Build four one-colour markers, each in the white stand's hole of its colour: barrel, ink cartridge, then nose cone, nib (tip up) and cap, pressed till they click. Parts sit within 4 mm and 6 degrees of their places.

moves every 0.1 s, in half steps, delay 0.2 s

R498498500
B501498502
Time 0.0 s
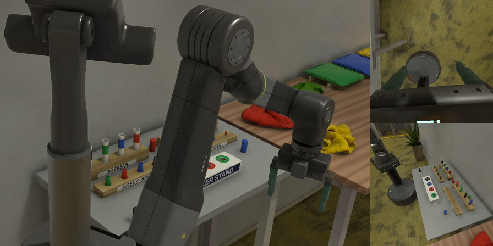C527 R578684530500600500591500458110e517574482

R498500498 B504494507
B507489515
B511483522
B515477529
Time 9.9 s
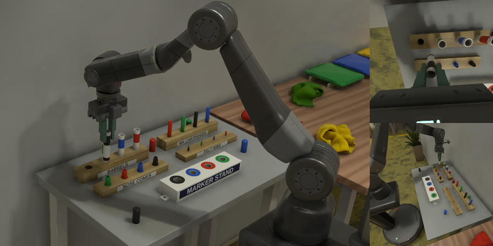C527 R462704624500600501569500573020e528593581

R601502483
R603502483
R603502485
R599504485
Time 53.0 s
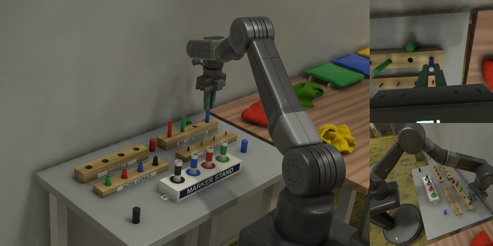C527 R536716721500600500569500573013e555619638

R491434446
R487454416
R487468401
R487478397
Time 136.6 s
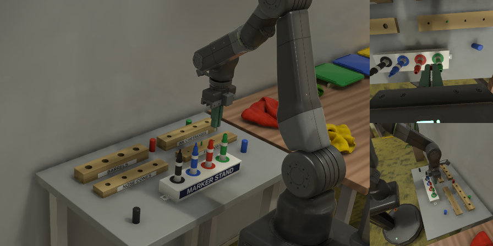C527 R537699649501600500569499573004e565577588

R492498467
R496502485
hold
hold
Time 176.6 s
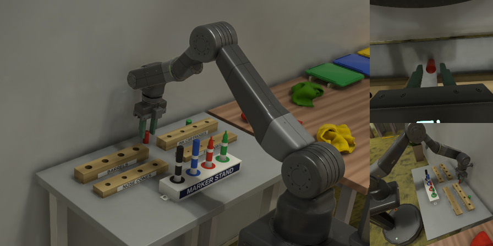C527 R483733690493600506569500572038e527621621

hold
hold
hold
hold
hold
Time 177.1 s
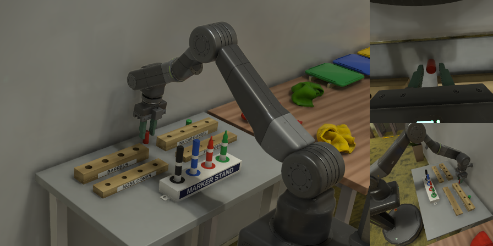C527 R483733690494600506569500572021e527621621

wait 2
R502482500
R504464497
R516444484
R532432468
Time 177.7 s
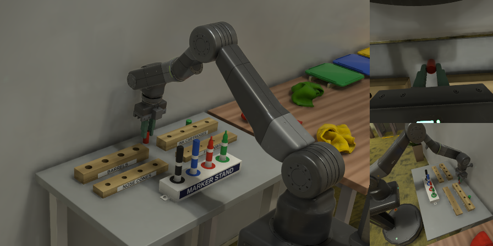C527 R483732690494600506569500572020e527620621

R553436450
R567448438
R569454432
R569456432
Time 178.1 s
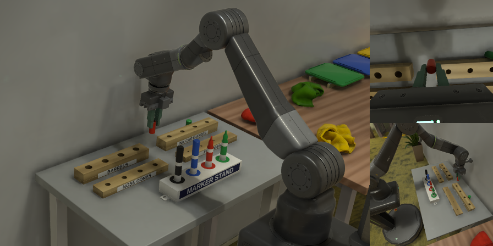C527 R492717681493600506569500572020e537603612

R571456433
R571456433
R571456433
R571456433
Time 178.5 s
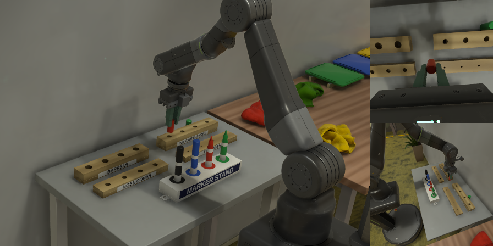C527 R505709669493600506569500572020e546591603

R571456433
R571456435
R567462438
R558470445
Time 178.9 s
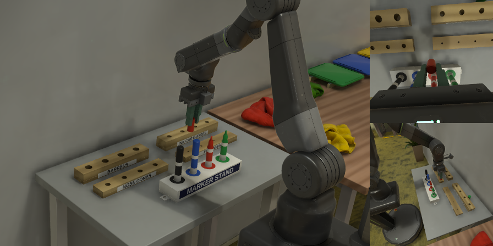C527 R521699654493600506569500572020e559579590

R542482459
R527494475
R514500488
hold
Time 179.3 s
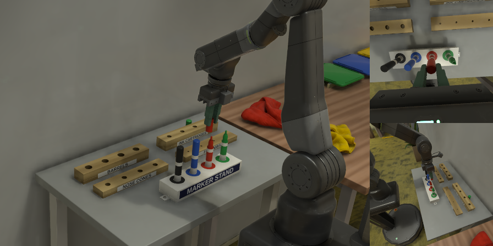C527 R534693641493600506569500572020e572572577

hold
hold
R500500500
R500502500
R500512500
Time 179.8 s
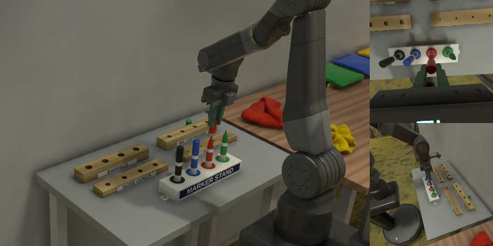C527 R535693640494600506569500572020e572572577

R500522500
R500524500
R500524498
R500524498
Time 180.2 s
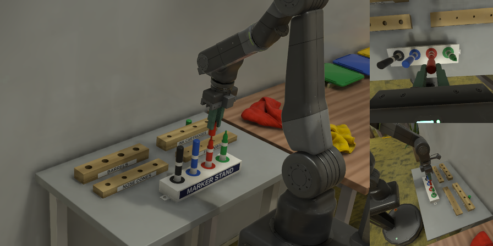C527 R535696641494600506569500572020e570573578

R502520498
R502520498500508500500
R500520498500516500500
R500518500500520500500
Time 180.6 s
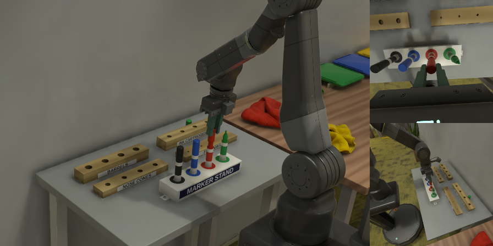C527 R535701641494600506569500572020e568574581

R500512498500520500500
R500506498500512500500
hold
hold
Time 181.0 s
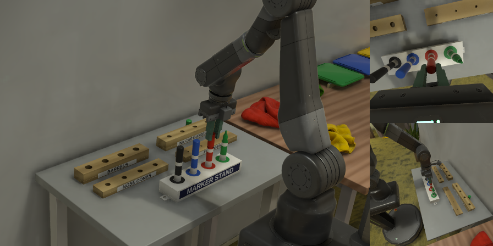C527 R535705641495600506578500562020e565576584

R502508500
R500518500
R500524498
R500528498
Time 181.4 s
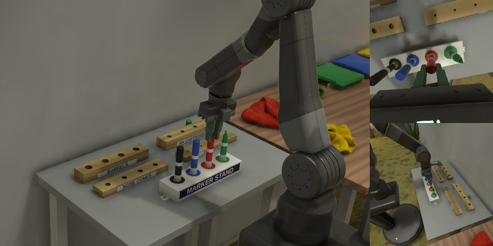C527 R535706641494600507579500561020e565576584

R502528498
R502522498
R503506496
R503490496
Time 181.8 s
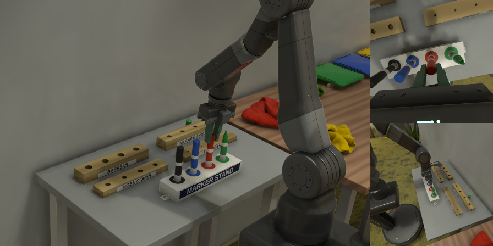C527 R535707641494600508580500561021e564576585

R503480496
R502476498
R502486498
hold
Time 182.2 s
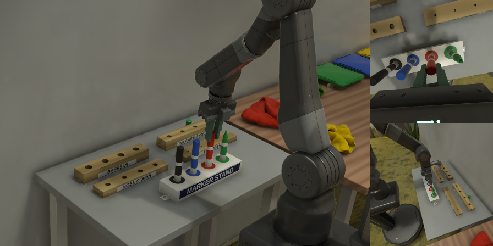C527 R535705641494600507579500561020e565576584

hold
R502510498
R502522498500500500518
R500516498
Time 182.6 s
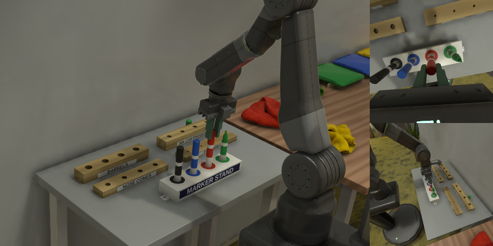C527 R535704641494600507579500561020e566575583

R500504498
hold
hold
hold
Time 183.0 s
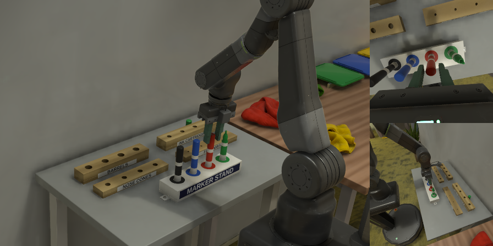C527 R535707641494600507579500561038e564576585

hold
hold
R502484498
R500468500
R498452516
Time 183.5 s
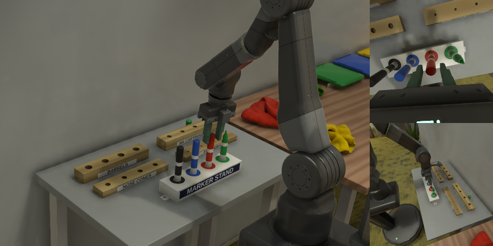C527 R535706641495600507579500561038e564576585

R493450535
R488476563
R481508586498498498500
R479528596498496498500
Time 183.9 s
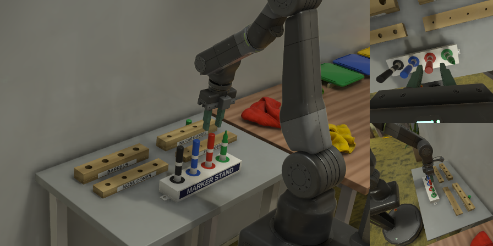C527 R534697646494600507579500561038e568574582

R482534594498494498500
R482534592498494498500
R482534590498494498500
R482534590500494498500
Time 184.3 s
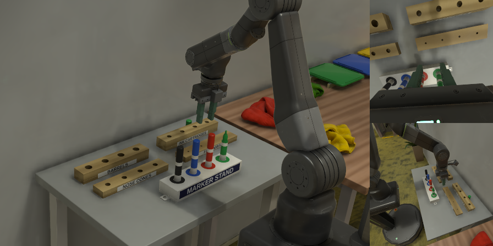C527 R529703668496600504577500564038e560582598

R480532592500494500500
R482532592498494500500
R482534590498494498500
R482534590500496498500
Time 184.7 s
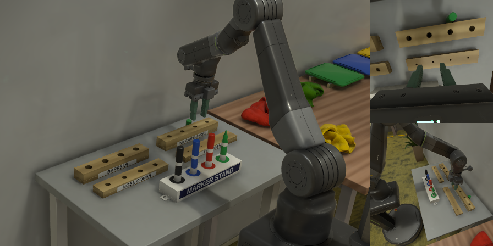C527 R524712691497600502574501568038e552599619

R480534588500496498500
R483532581498494498500
R487532569498494498500
R490526547500496500500
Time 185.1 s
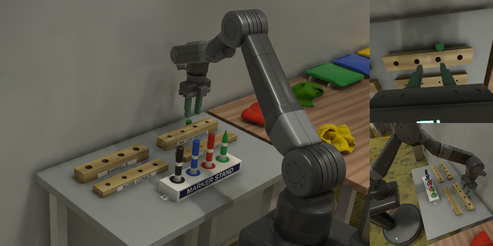C527 R521719709499600501571500570038e548612630

R493520525502496500500
R497508510
hold
R501498496500500500500
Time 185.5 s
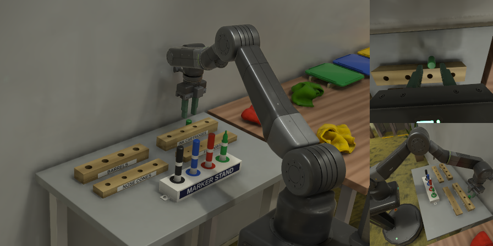C527 R519724719500600500569500572038e545626639

hold
R500500498
R500508498
R503520496
R503528496
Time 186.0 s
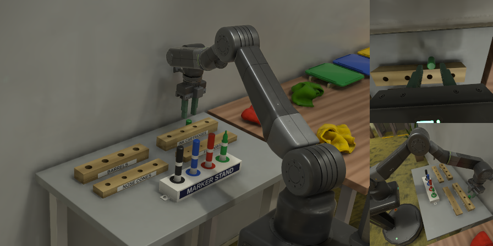C527 R519725719500600500569500572038e545626639

R500530498
R498524498
R500516498
hold
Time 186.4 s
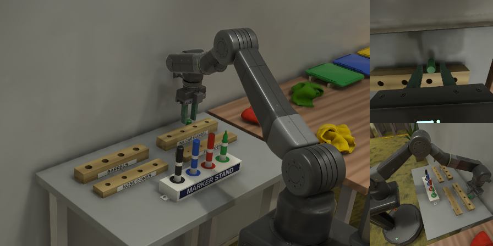C527 R519731719500600500569500572038e544629640

hold
R501498496500500500471
hold
R498498498
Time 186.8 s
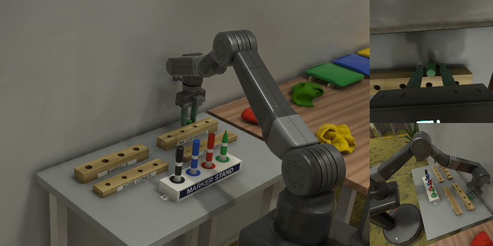C527 R519733719500600500569500572038e544630640

hold
hold
hold
hold
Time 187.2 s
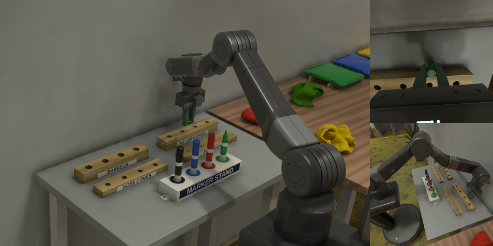C527 R519733718500600500569500572020e544631640

hold
hold
hold
R501496496
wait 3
R500484498
R501466496
R501440494
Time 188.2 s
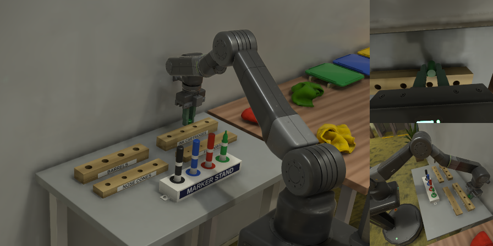C527 R519733718500600500569500572020e544630640

R503422490
R509412477
R516416458
R527436435
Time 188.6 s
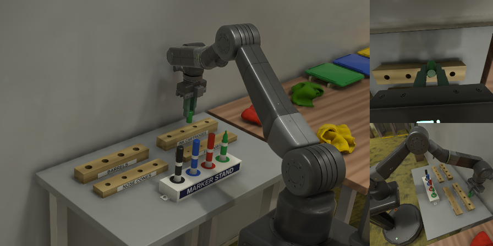C527 R519721717500600500569500572020e546623637

R535458418
R536468410
R536470410
R538470410
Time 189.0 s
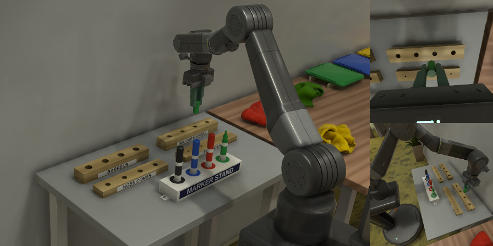C527 R525707705500600500569500572020e551606626

R538468410
R536468410
R536470410
R538470410
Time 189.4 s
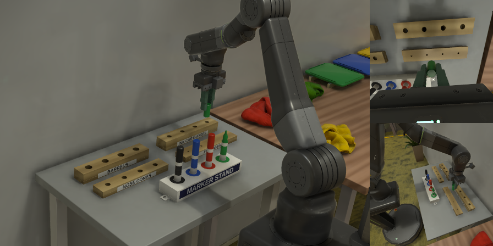C527 R533700685500600500569500572020e558590611

R538470412
R533474418
R529480429
R521494450
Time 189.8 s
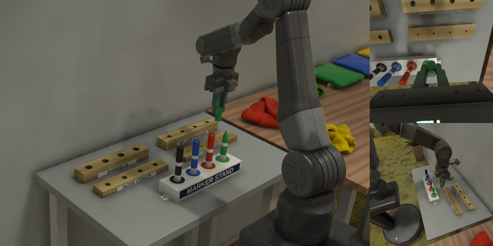C527 R541694665500600500569500572020e566579595

R512504471
R504506488
R501502496
hold
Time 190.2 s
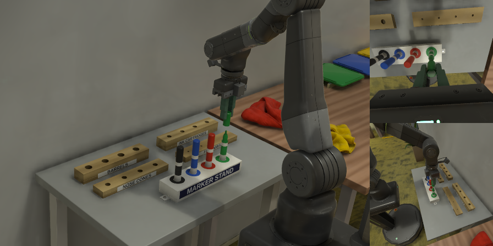C527 R546692654500600500569500573020e571575587

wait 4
R502500500
hold
hold
hold
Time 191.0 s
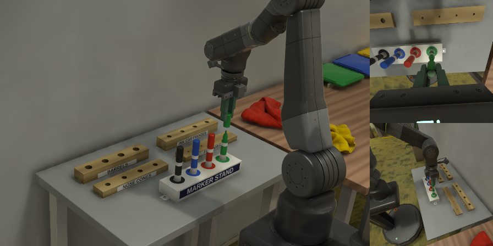C527 R546693654500600500569500573020e571575587

R501510496
R501522496
R500526498
R502524498
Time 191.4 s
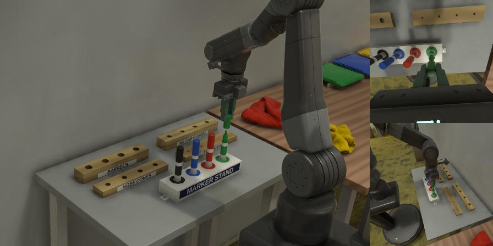C527 R546695653500600500569500572020e570576588

R502522498
R500520498502502500500
R500520498500508500500
R500520498500514500500
